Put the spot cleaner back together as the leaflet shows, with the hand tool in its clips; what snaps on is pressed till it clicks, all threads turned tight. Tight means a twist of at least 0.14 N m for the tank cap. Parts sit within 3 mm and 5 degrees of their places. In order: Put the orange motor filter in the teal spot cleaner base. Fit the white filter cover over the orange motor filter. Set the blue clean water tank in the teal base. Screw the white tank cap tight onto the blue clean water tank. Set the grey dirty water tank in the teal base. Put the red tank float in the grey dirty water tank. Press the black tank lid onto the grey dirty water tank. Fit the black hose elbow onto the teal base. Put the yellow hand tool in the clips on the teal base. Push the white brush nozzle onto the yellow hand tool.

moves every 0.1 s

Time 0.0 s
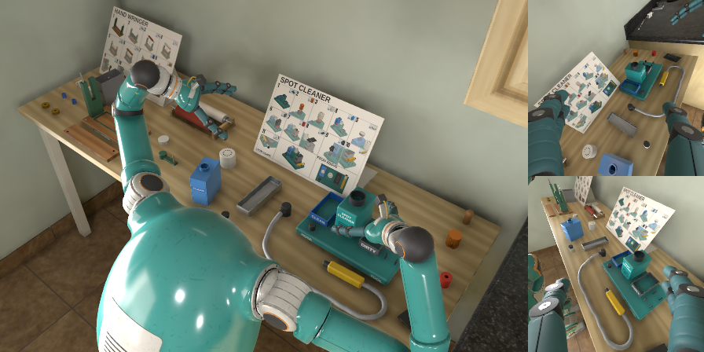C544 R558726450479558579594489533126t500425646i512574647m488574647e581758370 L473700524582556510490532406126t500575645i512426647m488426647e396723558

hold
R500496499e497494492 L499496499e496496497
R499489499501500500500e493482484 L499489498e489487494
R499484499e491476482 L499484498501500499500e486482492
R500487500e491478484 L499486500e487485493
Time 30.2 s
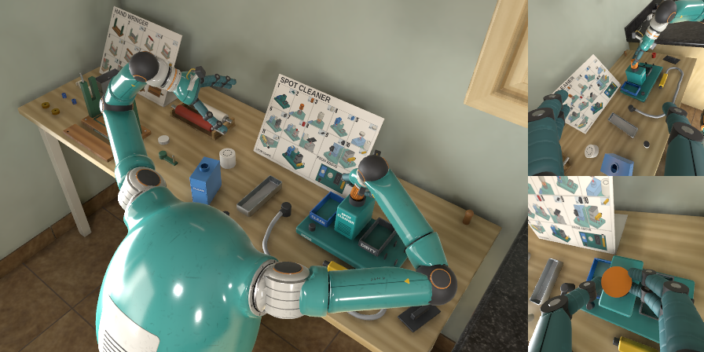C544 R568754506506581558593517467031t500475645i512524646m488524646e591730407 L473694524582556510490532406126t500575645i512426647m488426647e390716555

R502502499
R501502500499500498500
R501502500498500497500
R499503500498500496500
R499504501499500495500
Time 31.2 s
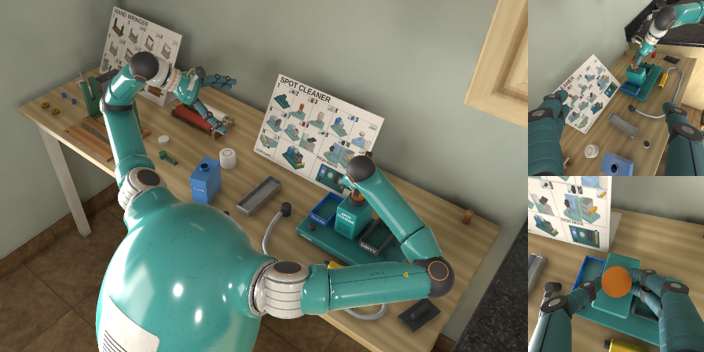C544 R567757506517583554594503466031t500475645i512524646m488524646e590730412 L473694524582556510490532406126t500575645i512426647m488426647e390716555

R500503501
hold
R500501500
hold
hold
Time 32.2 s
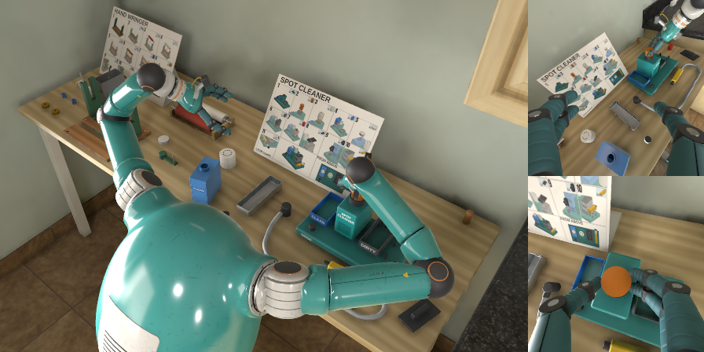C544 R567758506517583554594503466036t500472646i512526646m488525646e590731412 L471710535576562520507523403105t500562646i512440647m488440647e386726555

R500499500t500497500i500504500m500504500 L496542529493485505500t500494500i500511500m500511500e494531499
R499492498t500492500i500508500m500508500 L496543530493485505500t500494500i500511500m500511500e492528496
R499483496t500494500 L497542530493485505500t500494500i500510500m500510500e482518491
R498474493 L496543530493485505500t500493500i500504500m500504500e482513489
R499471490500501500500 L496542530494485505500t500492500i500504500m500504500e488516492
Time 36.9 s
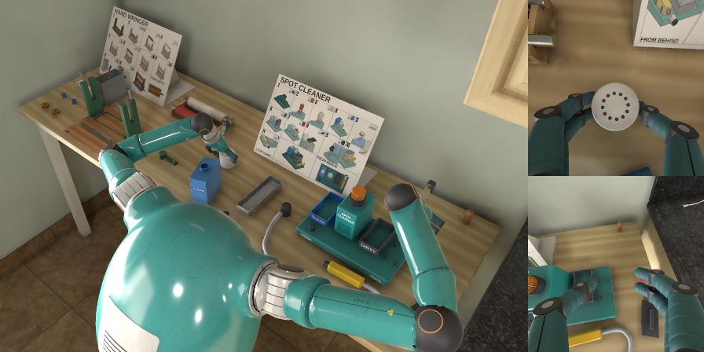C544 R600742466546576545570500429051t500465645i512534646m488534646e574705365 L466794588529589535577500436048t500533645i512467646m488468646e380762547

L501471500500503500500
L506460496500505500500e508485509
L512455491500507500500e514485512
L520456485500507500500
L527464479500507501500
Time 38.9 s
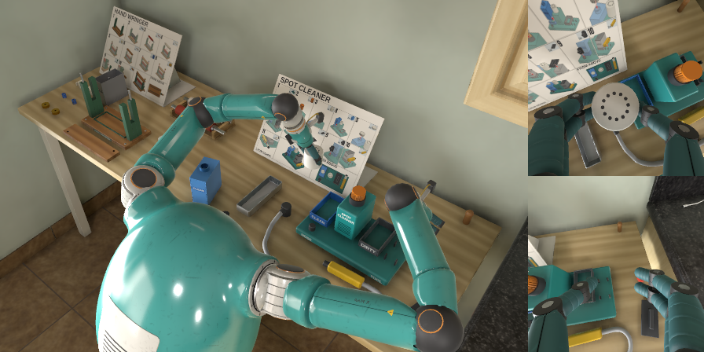C544 R600742466546576545570500428051t500465645i512534646m488534646e574705365 L537745531540590519540501408048t500533645i512467646m488468646e452723554

L539486469500506500500
L539486469500506499500
L539486469500506499500
L539490469500507500500
L539496469500507500500
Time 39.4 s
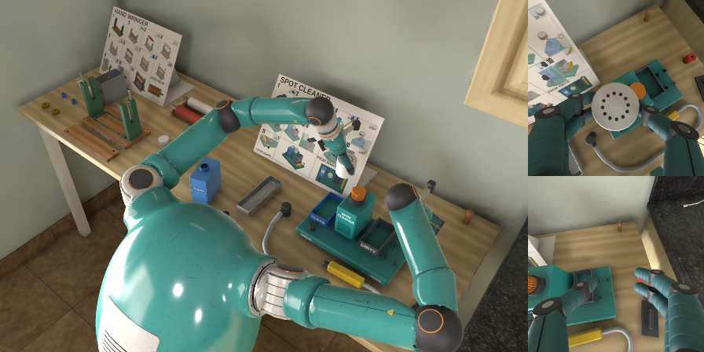C544 R600742466546576545570500428051t500465645i512534646m488534646e574705365 L559739514541590514529501404048t500533645i512467646m488468646e473715539

L534511473500508500500
L526525480500508499500
L515530489500506499500
L505526497500504499500
L500515499
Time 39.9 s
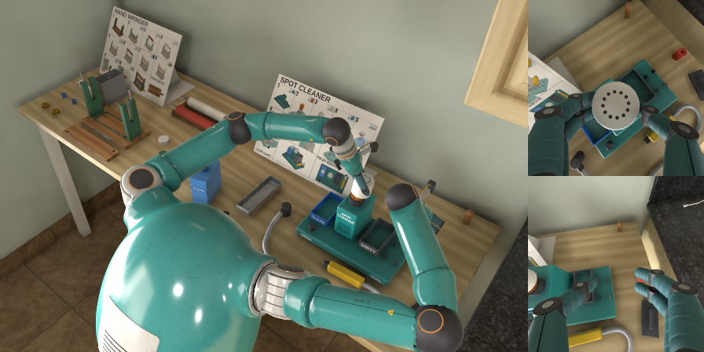C544 R600742466546576545570500429051t500465645i512534646m488534646e574704365 L569750506543590509518501402048t500533645i512467646m488468646e481720532

hold
hold
hold
L499505501
L498506502497500500500
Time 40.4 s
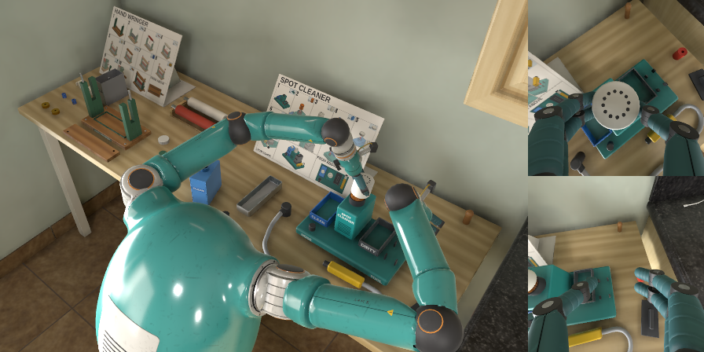C544 R599742466546576545570500429051t500465645i512534646m488534646e574704365 L569750506544589509518502402048t500533645i512467646m488468646e481721532

L497508503494500499500
L497510504492500499500
L497505506492499498500
L497502505492499497500
L497503503493500498500
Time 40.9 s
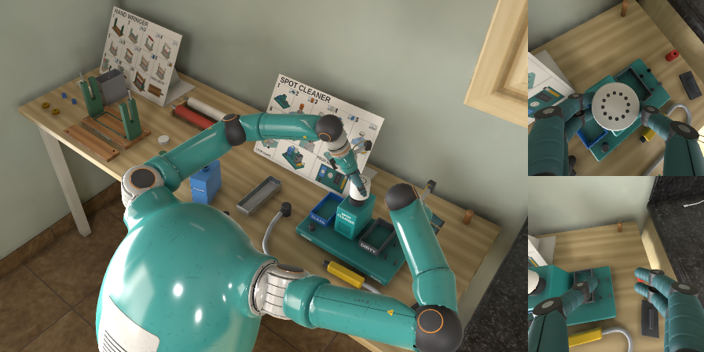C544 R600742466546576545570500429051t500465645i512534646m488534646e574704365 L567753508547588497518488402048t500533645i512467646m488468646e477726537

L498504502496500499500
L500505501
L500505500
L500504499
L500504498
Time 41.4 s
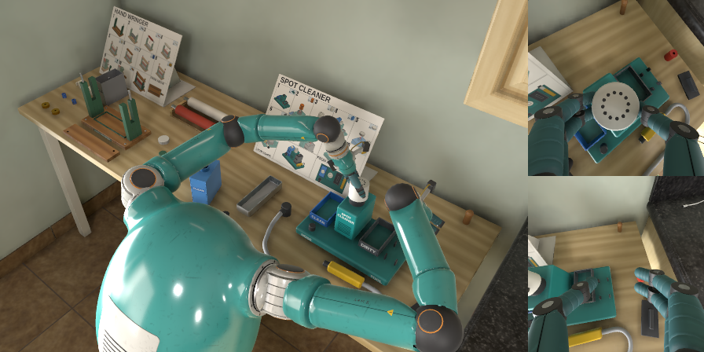C544 R600742466546576545570500429051t500465645i512534646m488534646e574704365 L567755508547588496518485403048t500533645i512467646m488468646e475728539

L501503497
L501502497501500500500
L501502496503500500500
L501503496504500501500
L501503497505501501500
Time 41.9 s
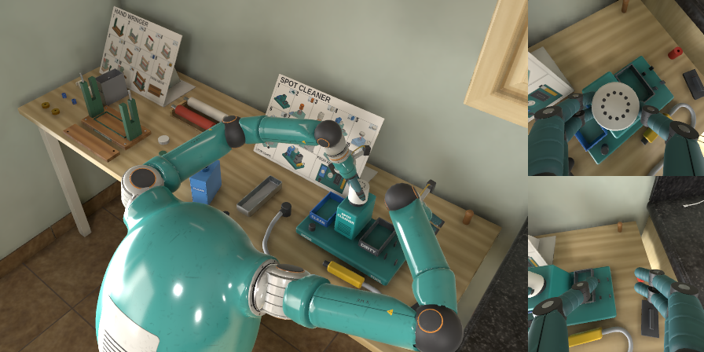C544 R599742466546576545570500429051t500465645i512534646m488534646e574704365 L567757507546589500519491402048t500533645i512467646m488468646e476728538

L501503497505501501500
L501504497505500501500
L501504498504500500500
L501505498503500500500
L501505498502500500500
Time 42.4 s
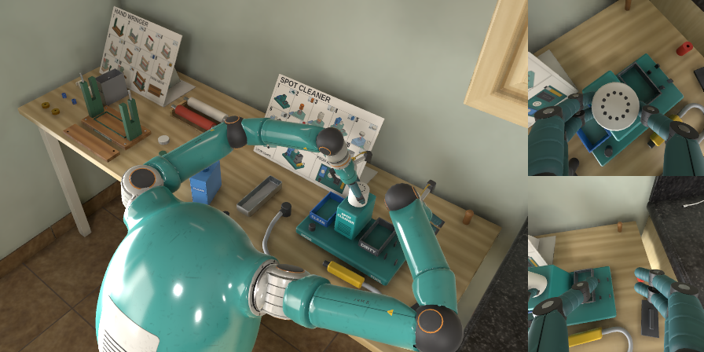C544 R599742466546576545570500429051t500465645i512534646m488534646e574704365 L567759507545589507518499402048t500533645i512467646m488468646e478727536

L501505499
L501505499
L501505499
L501505499
hold
L501500499
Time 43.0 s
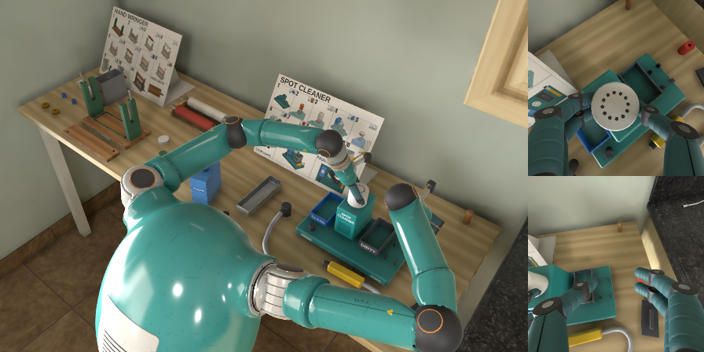C544 R599742466546576545570500429051t500465645i512534646m488534646e574704365 L567760507545589508518499402048t500532645i512467646m488468646e478728536

hold
hold
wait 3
L501502499
L501505499
L501508499
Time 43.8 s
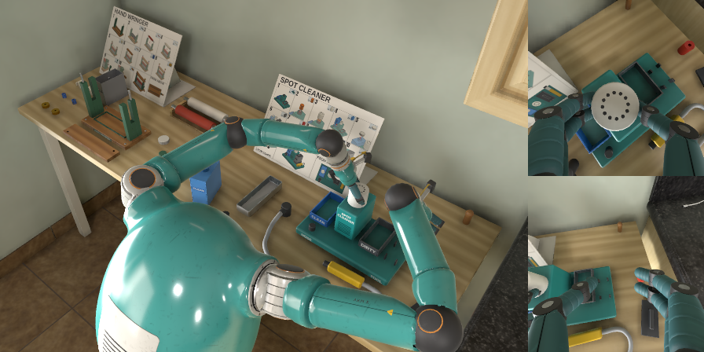C544 R599742466546576545570500429051t500465645i512534646m488534646e574704365 L567760507545589508518499402048t500532645i512467646m488468646e478728536

L501511499
L501513499
L501515499
L501516499
hold
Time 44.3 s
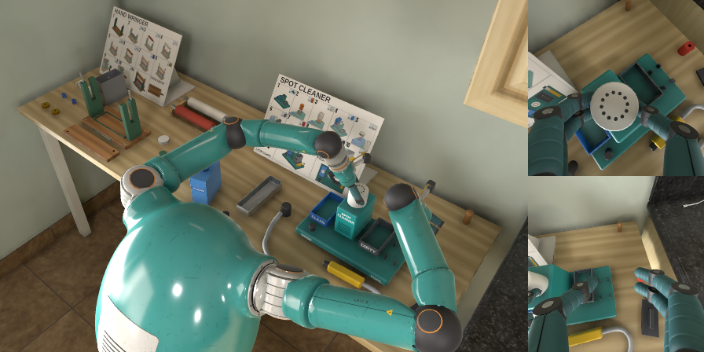C544 R599742466546576545570500429051t500465645i512534646m488534646e574704365 L567761507546588508518499402048t500531644i512466646m488467646e477728537

hold
L501509500t500485496i500513498m500513498
L500503501t500501500i500501500m500501500
L500502501t500501500i500499500m500499500
Lt500502500i500498500m500497500
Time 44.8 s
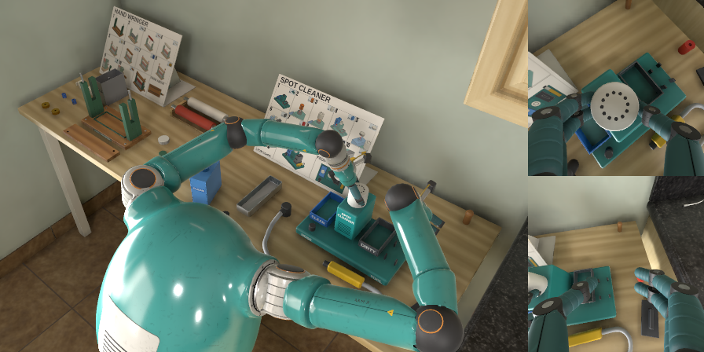C544 R600742466546576545570500429051t500465645i512534646m488534646e574705365 L567761507545589508518499402052t500534644i512464646m488466646e478728537

Lt500503500i500497500m500497500
L500500500t500509500i500492500m500492500
L498492500t500510501i500492501m500492501
L496482500t500507501i500495500m500494501
L494473499
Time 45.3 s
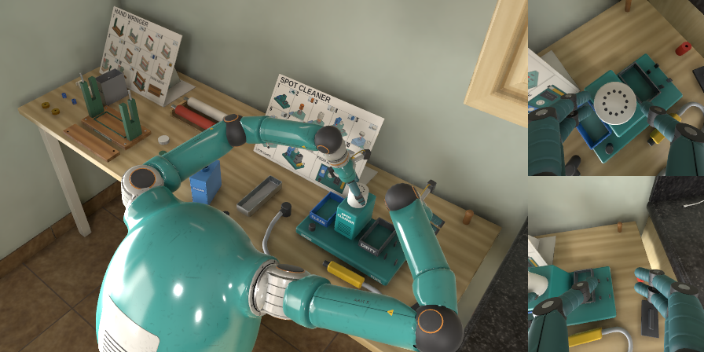C544 R600742466546576545570500429051t500465645i512534646m488534646e574704365 L566757507545589507518499402069t500543645i512457647m488458647e477726537

L491468499500499501500
L488471502500496501500
L483477506499492502500
L470487511498489503500
L458496515498488502500
